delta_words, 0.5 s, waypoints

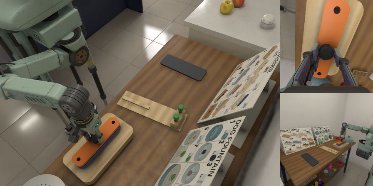R -226 733 357, 0 100 -1, 91 0 -41, 36. Base. Camera 1689, -6 80 60, 100 8 0

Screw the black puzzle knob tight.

R away 2 cw 12 close 7 B500500500
